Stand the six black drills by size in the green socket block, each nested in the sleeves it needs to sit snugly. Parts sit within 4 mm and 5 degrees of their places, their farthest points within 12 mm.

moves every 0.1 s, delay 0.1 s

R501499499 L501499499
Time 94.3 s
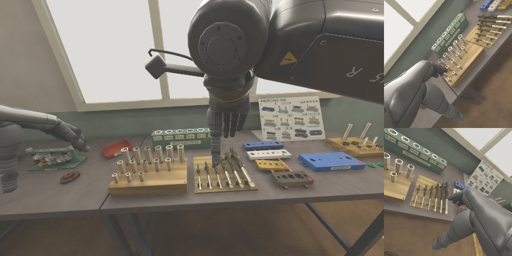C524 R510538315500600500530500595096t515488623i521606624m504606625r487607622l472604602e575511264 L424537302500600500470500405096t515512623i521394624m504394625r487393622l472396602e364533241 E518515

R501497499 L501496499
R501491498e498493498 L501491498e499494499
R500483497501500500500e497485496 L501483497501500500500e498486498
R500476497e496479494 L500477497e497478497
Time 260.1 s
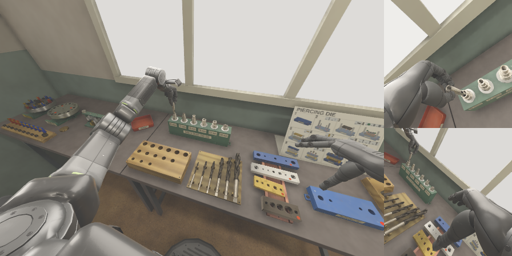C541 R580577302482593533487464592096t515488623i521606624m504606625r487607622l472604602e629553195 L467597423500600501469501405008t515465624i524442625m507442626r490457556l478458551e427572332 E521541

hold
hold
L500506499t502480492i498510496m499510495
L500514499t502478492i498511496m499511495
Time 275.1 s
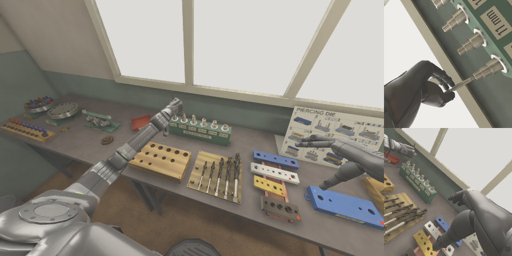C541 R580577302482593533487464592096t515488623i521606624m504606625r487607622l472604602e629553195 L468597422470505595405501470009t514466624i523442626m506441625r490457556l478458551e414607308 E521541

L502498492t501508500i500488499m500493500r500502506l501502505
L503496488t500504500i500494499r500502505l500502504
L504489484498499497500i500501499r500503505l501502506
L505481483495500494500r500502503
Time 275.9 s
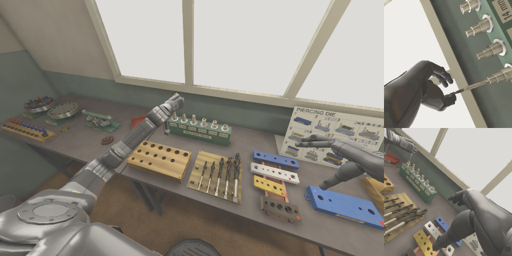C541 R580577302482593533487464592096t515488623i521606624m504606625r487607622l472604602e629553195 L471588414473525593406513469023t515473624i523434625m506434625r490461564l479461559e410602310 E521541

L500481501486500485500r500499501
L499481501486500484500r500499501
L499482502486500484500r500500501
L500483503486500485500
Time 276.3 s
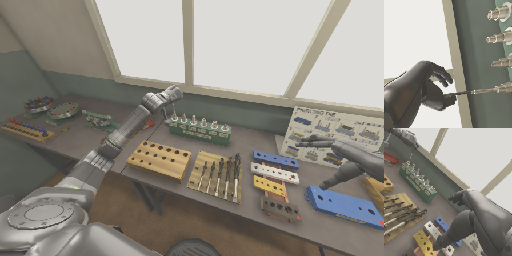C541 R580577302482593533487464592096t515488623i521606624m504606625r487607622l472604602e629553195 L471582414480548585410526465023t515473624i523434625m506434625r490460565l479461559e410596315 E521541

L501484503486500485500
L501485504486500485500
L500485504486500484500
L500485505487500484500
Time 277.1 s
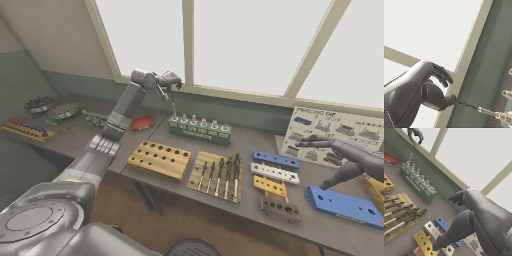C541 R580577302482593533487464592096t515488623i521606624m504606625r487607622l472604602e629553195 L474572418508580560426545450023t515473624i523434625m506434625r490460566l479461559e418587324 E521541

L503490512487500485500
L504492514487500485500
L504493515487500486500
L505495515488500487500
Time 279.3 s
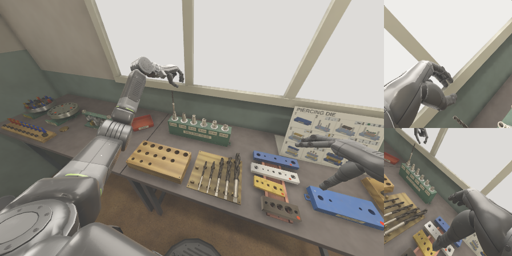C541 R580577302482593533487464592096t515488623i521606624m504606625r487607622l472604602e629553195 L478568427534587537441550437027t531466624i525420627m506427627r490461569l479461560e429577331 E521541

Lt521442457i501448472m498431477r493405533l481435537
Lt495452461i500471478m498458478r494404498l479422514
Lt486472477i500487489m499481485l486440489
Lt489489492i500496495m499493493l496473484
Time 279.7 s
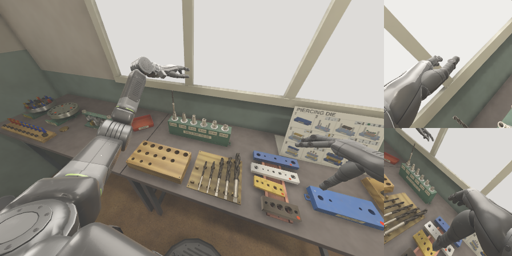C541 R580577302482593533487464592096t515488623i521606624m504606625r487607622l472604602e629553195 L478568427534587537441550437031t564402578i527359600m505353609r483366608l460395599e429577331 E521541

Lt495497499m500494494r500495494l501490492
L500502499m500496496l501495496
L500507498i500501500
L499517498i500501500l501499499
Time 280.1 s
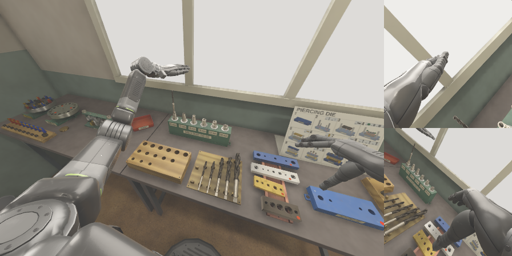C541 R580577302482593533487464592096t515488623i521606624m504606625r487607622l472604602e629553195 L478569427534587537441550437028t556396574i526359600m504347602r482356598l460377586e429578330 E521541

L499530498i500497496
L499541499
L499546499l500501500
L499543498
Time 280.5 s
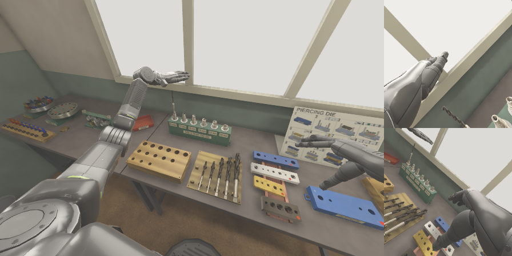C541 R580577302482593533487464592096t515488623i521606624m504606625r487607622l472604602e629553195 L478582426534587537441550437028t556396574i526360601m504347602r482355597l461378587e428586327 E521541

L500534498l500501500
L500523499l499497496
L500516499
L499515499
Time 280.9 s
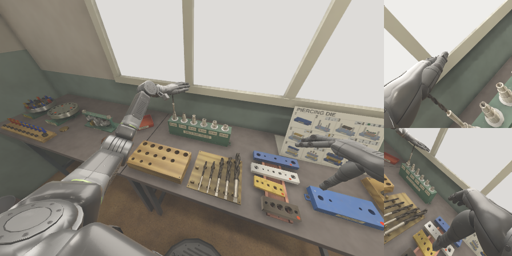C541 R580577302482593533487464592096t515488623i521606624m504606625r487607622l472604602e629553195 L478595426534587537441550437028t556396574i526359601m504347602r482355597l461380589e428592324 E521541

L499517501
L499523501
L499532501
L499539501
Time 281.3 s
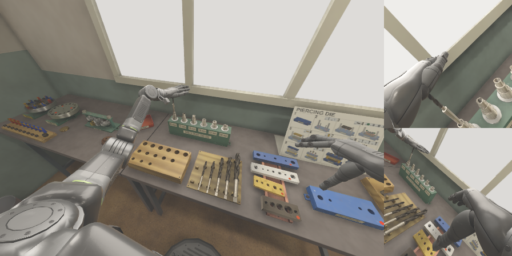C541 R580577302482592533487464592096t515488623i521606624m504606625r487607622l472604602e629553196 L477599427534586538441551437028t556396574i526359601m504347602r482355597l461379588e428593325 E521541

L499541502
L500538502
L500532502
L500525501i500501500
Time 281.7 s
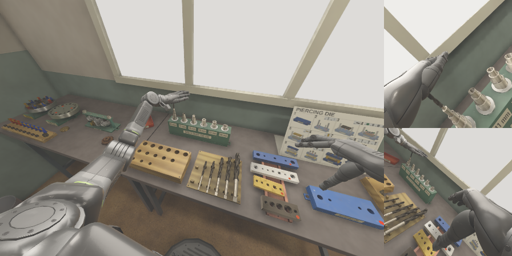C541 R580577302482592533487464592096t515488623i521606624m504606625r487607622l472604602e629553196 L477609428533587537440550437028t556396574i526359601m504347602r482355597l461379588e429596323 E521541

Li501497496
Ll500501501
Ll500498497
hold
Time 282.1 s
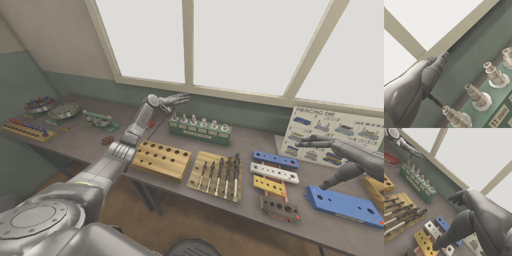C541 R580577302482592533487464592096t515488623i521606624m504606625r487607622l472604602e629553196 L477611428533587538440550437028t556396574i527360601m504347602r482355597l461380589e429596323 E521541

L500512500i500497496
L500507499
L500500498i500501500
L499488498499501498500i500497496
L500475496
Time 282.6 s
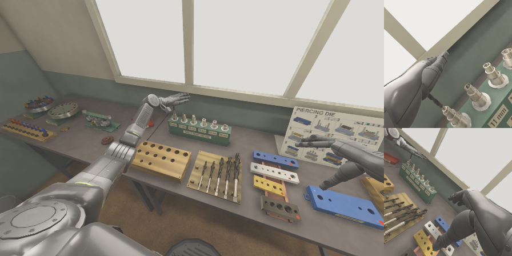C541 R580577302482592533487464592096t515488623i521606624m504606625r487607622l472604602e629553195 L477610427533587536440549437027t556396574i526361602m504347602r482355597l461379588e429596322 E521541

L504465485
L510466470
L513476460i500501500l499498497
L513485459i501497496
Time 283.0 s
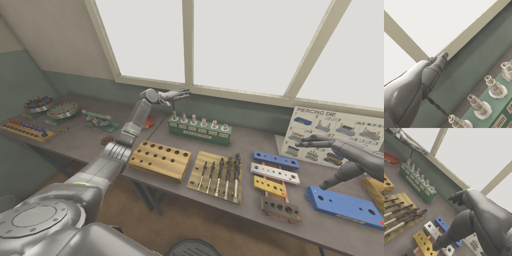C541 R580577302482593533487464592096t515488623i521606624m504606625r487607622l472604602e629553195 L480598419534587537441550437028t556396574i526359600m504347602r482355597l461379588e423598319 E521541

L510493468
L507496479
L503499490
Li500497496
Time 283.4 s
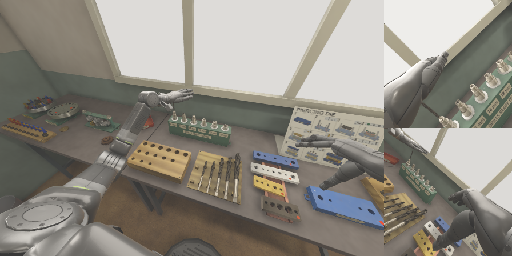C541 R580577302482593533487464592096t515488623i521606624m504606625r487607622l472604602e629553195 L484596408534587537441550437028t556396574i527359600m504347602r482355597l461380588e420602315 E521541

Li500501500
Li500497496
Li500497496
Lt503502501i500497496
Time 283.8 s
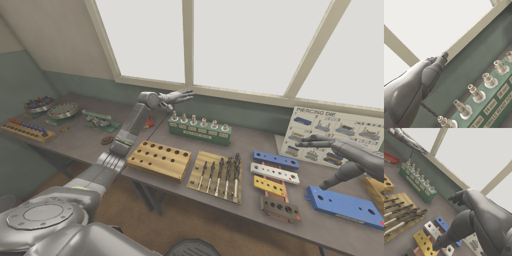C541 R580577302482593533487464592096t515488623i521606624m504606625r487607622l472604602e629553195 L484596407534587536441550437028t556396574i526360601m504347602r482355597l461380588e420602315 E521541

Lt519519511i499506506m500506506r500508508l500501500
Lt521547530i499518515m501519515r502548523l502519512
Lt500576544i498527519m502535520r506591505l511560511
Lt457591540i498526515m502536516r507591466l517577482
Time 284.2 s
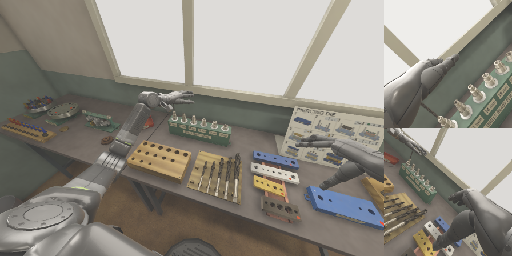C541 R580577302482593533487464592096t515488623i521606624m504606625r487607622l472604602e629553195 L484596407534587536441550437050t577437602i525378616m505366617r485404620l465403603e420602315 E521541

Lt445573523i499516508m501525509r505556447l514559461
Lt456539506m500514503l510523461
Lt481520497l505502481
Lt489508498r500500496l501499493
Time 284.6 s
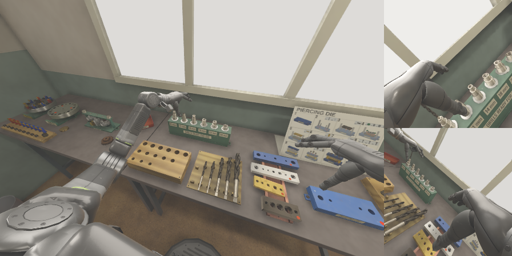C541 R580577302482593533487464592096t515488623i521606624m504606625r487607622l472604602e629553195 L484596407534587536441550437096t521507625i524394624m506393625r490460567l478462562e420602315 E521541

L501500497t494504499i500501501m500502500
L502503493500502500500m500502500
L505509484500505501500t498496501i500505501m500505500
L507515474500509502500m500505500
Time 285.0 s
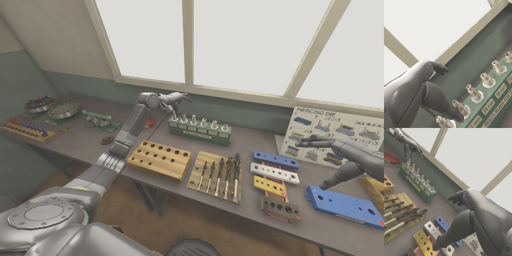C541 R580577302482593533487464592096t515488623i521606624m504606625r487607622l472604602e629553195 L485598405535587535438550439096t515511623i524396625m506395625r490460566l479461560e419603314 E521541

L510520466499512503500t500493501i500507501m500505500
L512524461499516504500i500506500m500505500
L513525460499518504500t500491500m500505500
L513524461499519504500t500492500i500504500m500505500
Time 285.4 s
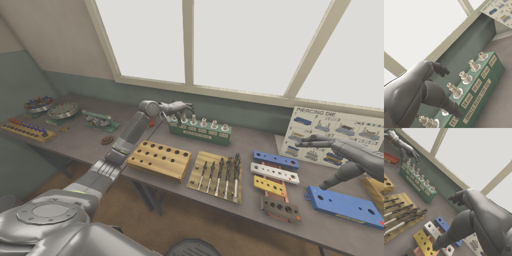C541 R580577302482593533487464592096t515488623i521606624m504606625r487607622l472604602e629553195 L490607390537589527425546452084t515503625i524405625m506402625r490460566l479461560e415607308 E521541

L512523463498519504500t500494499i500505500m500509500
L511522464498519504500t500495499i500505500m500505500
L511521466498519504500t500492500i500509500m500508500
L511521466499519504500t500496500i500505500
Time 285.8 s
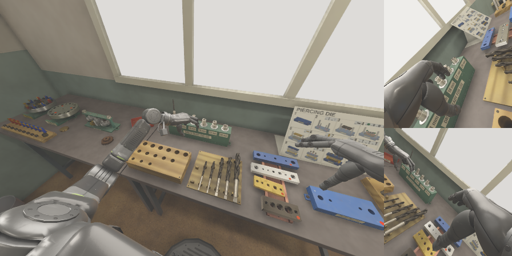C541 R580577302482593533487464592096t515488623i521606624m504606625r487607622l472604602e629553195 L495616375537591516413540473069t515494625i524411625m506410625r490460566l479461560e413609305 E521541

L512521467499519504500t500493500i500508500m500510500
L511521466498519504500t500498500m500505500
L512522465498519504500t500493500i500509500m500508500
L512522464499519504500t500491500i500505500
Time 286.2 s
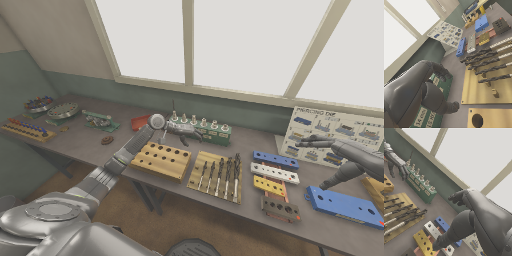C541 R580577302482593533487464592096t515488623i521606624m504606625r487607622l472604602e629553195 L499625361535594505406535496054t515489625i524419625m506418625r490460566l479461560e414611304 E521541

L513523463499519504500t500490500i500509500m500510500
L513524461498519504500t500490500i500505500m500505500
L513524461498517504500t500490500i500509500m500509500
L513523463499515503500t500496500i500505500m500505500
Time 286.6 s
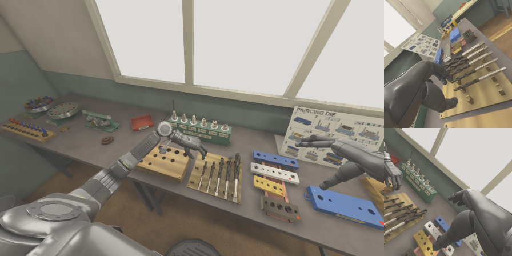C541 R580577302482593533487464592096t515488623i521606624m504606625r487607622l472604602e629553195 L504635345529595495407530520033t515476625i524428626m506427625r490460566l479461560e416613302 E521541

L511519469499511502500t500495500i500505500m500505500
L507513478499507501500t500496500i500505500m500505500
L503506488500504501500t500498500i500501500m500501500
Lt500493498i500504499m500504499r500500499l500500499
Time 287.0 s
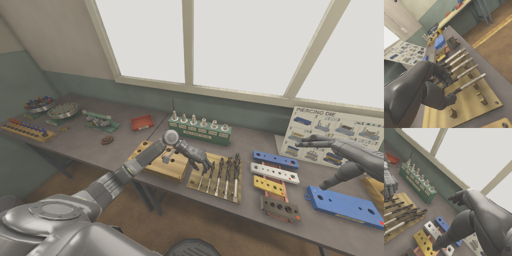C541 R580577302482592533487464592096t515488623i521606624m504606625r487607622l472604602e629553195 L508641336526596491409528530022t515471625i524434626m506434626r490460566l479461560e418616300 E521541

Lt500499500i500502500m500503500r500500501
L499500501t500495498i500503499m500503499r500499500
Lt501491498i499504499m500504499r500499498l501500498
L500500500t500501500i500501500m501500500r500500501l501500500
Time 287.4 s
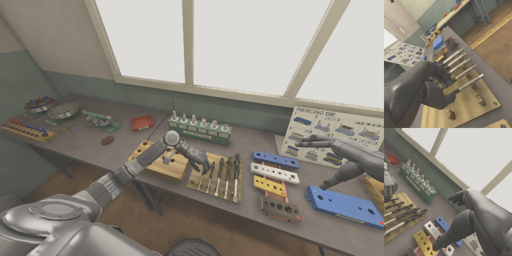C541 R580577302482592533487464592096t515488623i521606624m504606625r487607622l472604602e629553195 L508641335526596491409527531013t516466623i523437625m506437625r490459565l478461559e418616300 E521541

L501505499500499500500i500499501m500499501r500501501
L502511498
L502514498500499500500l500500501
L503514498t500498500i500503500m500503500
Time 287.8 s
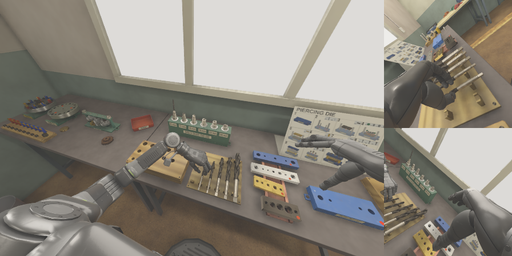C541 R580577302482592533487464592096t515488623i521606624m504606625r487607622l472604602e629553195 L508645335526596491409527530018t515469624i523436625m506436625r490460566l479461559e418617299 E521541

L502509499t500496500i500505500m500505500
L501504500i500505500m500505500
Lt500496500i500506500m500505500
L499500500t500497500i500506500m500505500
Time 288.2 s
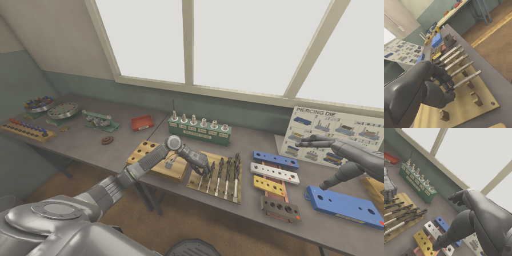C541 R580577302482592533487464592096t515488623i521606624m504606625r487607622l472604602e629553195 L509648335526596492409527530009t515466624i524442626m506441626r490460566l479461560e419618298 E521541

Lt500501500i500504500m500506500
Lt500496499i500502499m500502499r500500499
Lt501490497i499503498m500503497r500500497l500500498
Lt501486495i499505497m500504496
Lt501487496r500500497l501500497
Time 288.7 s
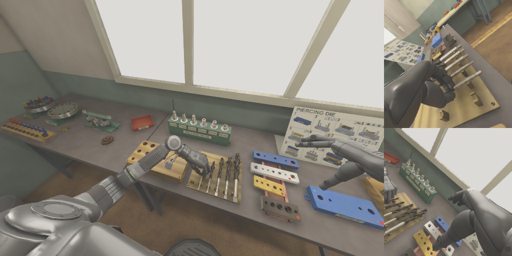C541 R580577302482592533487464592096t515488623i521606624m504606625r487607622l472604602e629553195 L509648335526596492408527530006t515465624i524443626m506443625r490460565l479461559e419618298 E521541

Li499507498m499506498r500500497l501499497
Lr500500497
L500499501r500500497l500500498
Lr500500497l500500498
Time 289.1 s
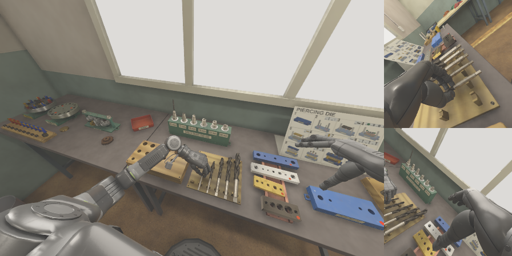C541 R580577302482592533487464592096t515488623i521606624m504606625r487607622l472604602e629553195 L509648335526596492408527530006t515464624i524444626m506443625r490460561l479460555e419618298 E521541

hold
Lm500506497r500499497l500499498
hold
hold
L499493500r500499499l500499498
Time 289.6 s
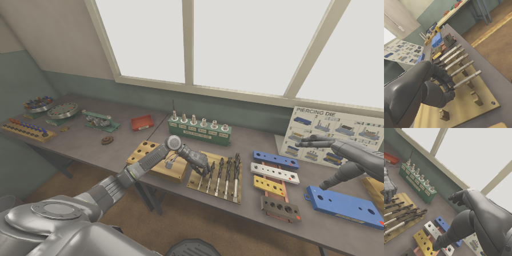C541 R580577302482592533487464592096t515488623i521606624m504606625r487607622l472604602e629553195 L509648335526596492408527530006t515464624i524444626m506443625r490460557l478459553e419618298 E521541

L499485501501499500500
L496470505506498499500e494496503
L493459509511498498500r499499499
L488457518516498497500
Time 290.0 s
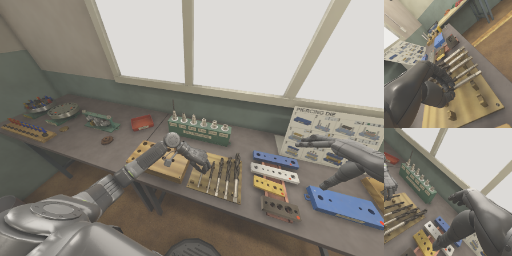C541 R580576302482593533487464592096t515488623i521606624m504606625r487607622l472604602e629553195 L508638337527596499408526530006t515465624i524444626m506443625r490459557l478458551e417616299 E521541

L484460526519497497500
L482467531520496497500t502487496r500498499
L481472532520496498500
L482475531520496498500
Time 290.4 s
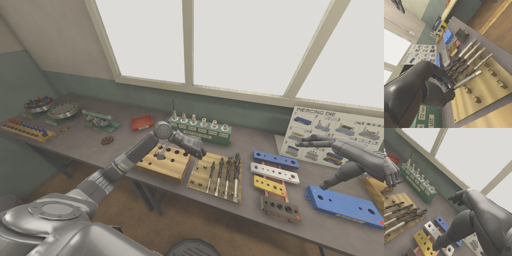C541 R580576302482592533487464592096t515488623i521606624m504606625r487607622l472604602e629553195 L502624349530592526408521532006t516464624i524444626m506443625r490457556l478458551e411611302 E521541

L483476529520497497500
L484478528520497497500
L484479528520496497500
L484479527520496498500
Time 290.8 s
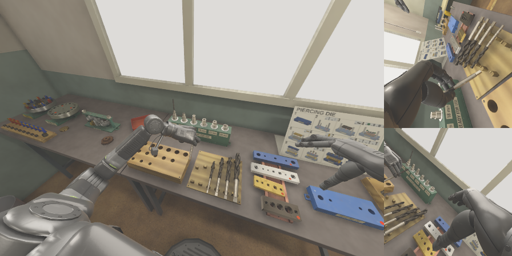C541 R580576302482592533487464592096t515488623i521606624m504606625r487607622l472604602e629553195 L495614362532580552407516532006t516464624i524444626m506443625r490457555l478458551e406608301 E521541

L484479527520496498500
L484479528520496497500
L484480528521497497500
L485480529521497498500
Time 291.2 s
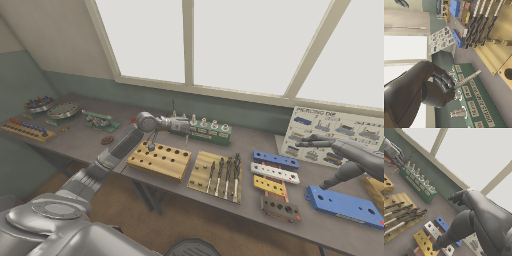C541 R580576302482593533487464592096t515488623i521606624m504606625r487607622l472604602e629553195 L489606374531561573406510531006t516464624i524444626m506443625r490457555l478458551e402607299 E521541

L485479530520496498500
L486480532520496497500e503504498
L486480533520496497500
L488481536520496497500
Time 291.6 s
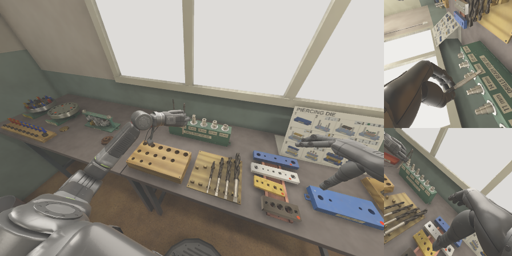C541 R580576302482593533487464592096t515488623i521606624m504606625r487607622l472604602e629553195 L484597387529537588404505529006t516464624i524444626m506444625r490457555l478458551e403608298 E521541

L489480540521496497500
L493483545520496497500
L497486548519496498500t501487496i498507497m500505498
L504493544516497499500
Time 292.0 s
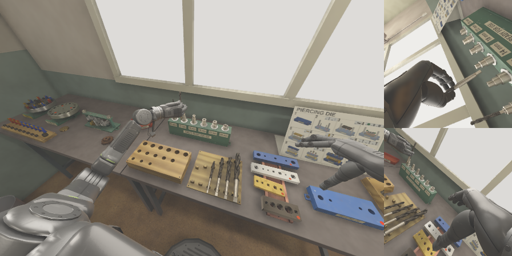C541 R580576302482593533487464592096t515488623i521606624m504606625r487607622l472604602e630553195 L480589405524511596403502524006t516464624i524444626m506444625r490457555l478458551e410608303 E521541

L508499536512498499500
L508505524
L505506514
L502504505
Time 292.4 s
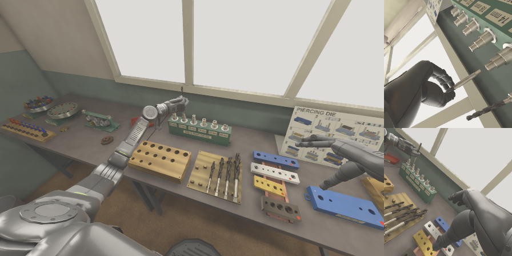C541 R580577302482593533487464592096t515488623i521606624m504606625r487607622l472604602e629553195 L483590416523500597403500523006t516464624i524444625m506443625r490457555l478458551e419609308 E521541

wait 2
L500499499
hold
L500500499501500500500
L499502498502500500500
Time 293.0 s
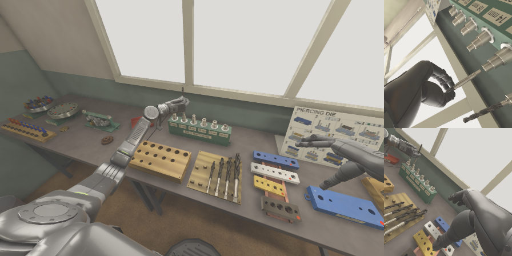C541 R580576302482593533487464592096t515488623i521606624m504606625r487607622l472604602e629553195 L483591417523500597403500523006t516464624i524444625m506443625r490457555l478458551e420609308 E521541

L499505498503500500500
L499506498
L499505499
L499502499
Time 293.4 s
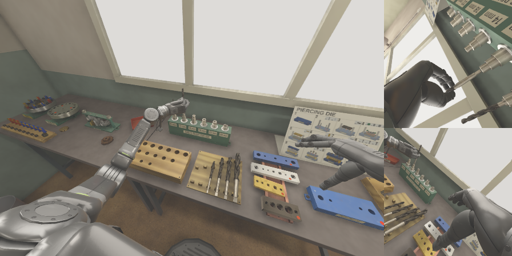C541 R580576302482593533487464592096t515488623i521606624m504606625r487607622l472604602e629553195 L483593416523497597403499523006t516464624i524444625m506443625r490457555l478458551e421611307 E521541

hold
hold
hold
L500502500t502483493i498510496m499508496
L500504500t502482493
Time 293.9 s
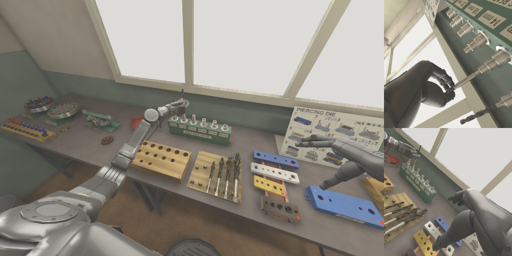C541 R580576302482593533487464592096t515488623i521606624m504606625r487607622l472604602e629553195 L483593416523497597403500523006t515464624i524444625m506443625r490457555l478458551e421611307 E521541

hold
hold
hold
L499505500
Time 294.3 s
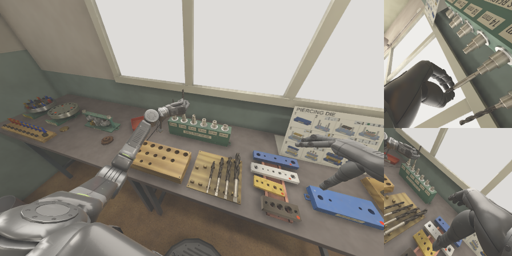C541 R580576302482592533487464592096t515488623i521606624m504606625r487607622l472604602e629553195 L483594417523497597403499523005t515464624i524444625m506443625r490457555l478458551e421612307 E521541

L499507500
hold
hold
L499505501
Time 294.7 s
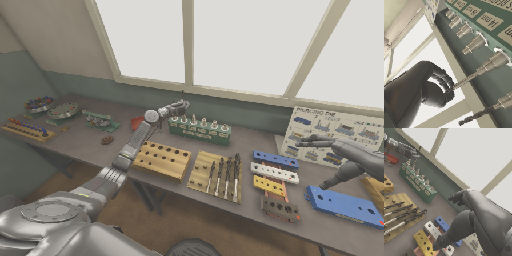C541 R580576302482592533487464592096t515488623i521606624m504606625r487607622l472604602e629553195 L483594417523497597403500523005t514464624i524444625m506443625r490457555l478458551e421612307 E521541

hold
hold
L499500501500500500500t505482493
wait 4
L499499500
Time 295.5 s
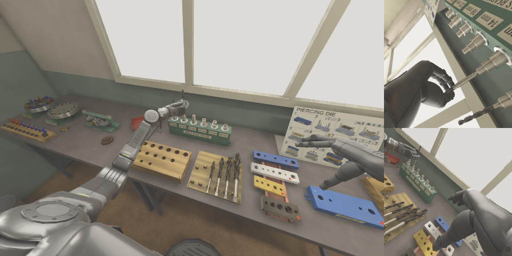C541 R580576302482592533487464592096t515488623i521606624m504606625r487607622l472604602e629553195 L483594416523497597403500523005t515464624i524444625m506443625r490457555l478458551e421612306 E521541

hold
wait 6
L500502500t504483494
L500505500499499500500t502492498i499504499m500504499
L500505499t500501500i500499500m500499500
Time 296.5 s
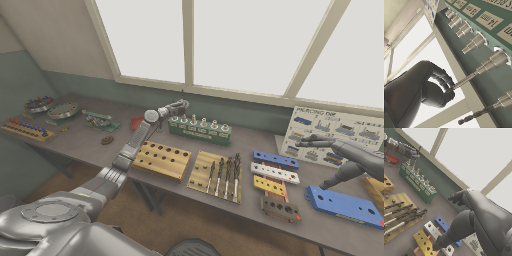C541 R580576302482592533487464592096t515488623i521606624m504606625r487607622l472604602e629553195 L483594417522497597403500522005t514464624i524444625m506443625r490457555l478458551e421612306 E521541

L500505499
Lt501501500i500498500m500498500
Lt501502500i500498500m500498500
L500499499t501503500i500496500m500496500
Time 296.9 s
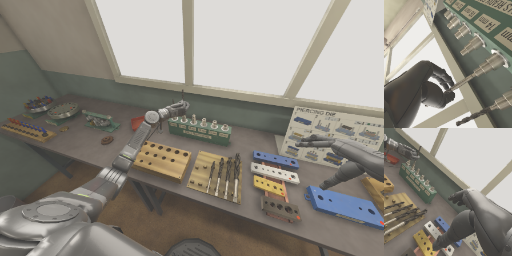C541 R580576302482593533487464592096t515488623i521606624m504606625r487607622l472604602e629553195 L483596416522498598402500522010t515466624i524441625m506441626r490457555l478458551e421612306 E521541

L499499497t500508500i500491500m500491500r500502504l500502504
L498499492t500506500l500501503
L497497488r500502507l501502506
L496489482497499499500t500502500l501500503
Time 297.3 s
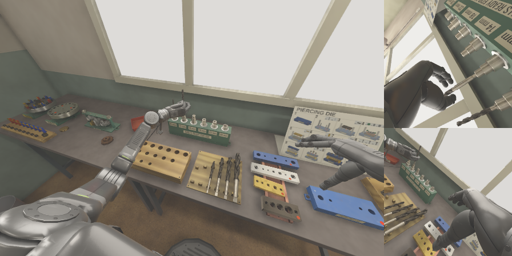C541 R580576302482593533487464592096t515488623i521606624m504606625r487607622l472604602e629553195 L483596414522498598402500522025t515473624i524433625m506433626r490459560l478460554e419613304 E521541

L495480480494498496500r500500502l500500503
L496475484489497493500r500500502l500500502
L498474491485496491500r500500502
L500475496483495490500
